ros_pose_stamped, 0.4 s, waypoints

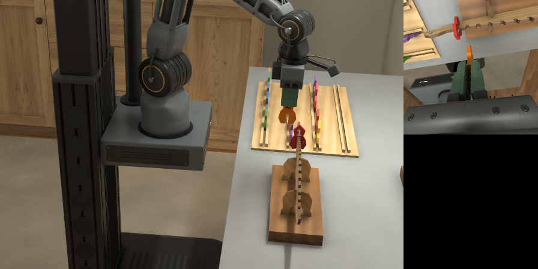R 393 -177 224, -1 -1 -100, -3 -100 1, 6. Base. Camera 299 -1675 888, -7 89 -46, 100 9 2
pose: {position: {x: 0.3931, y: -0.1773, z: 0.2239}, orientation: {x: 1.000, y: -0.017, z: -0.005, w: 0.003}}
gripper: {position: 0.0058}
base: {forward: 0.0000, left: 0.0000, turn_left: 0.000}

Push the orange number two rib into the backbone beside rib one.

pose: {position: {x: 0.4244, y: -0.1787, z: 0.1930}, orientation: {x: 1.000, y: -0.017, z: 0.000, w: -0.002}}
gripper: {position: 0.0000}
